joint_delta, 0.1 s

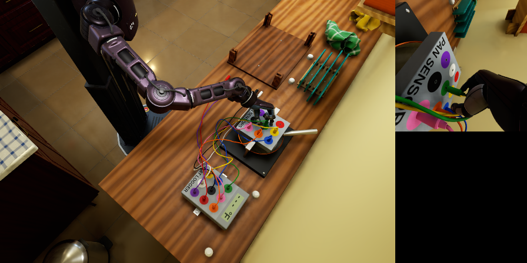R joints 63 41 -75 73 16 -49 10, 676 -308 167, 35 -67 -65, 88 47 -1, 12, tips 12 22 105, 12 57 105, 6 36 62, -8 33 54, -18 33 49. Torso joints 801. Base. Camera 476 -764 942, -7 46 -89, 99 12 -2

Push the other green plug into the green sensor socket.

R491510504496488518507500t500499500i500500500m499501501r500500501l501500501 B500500500
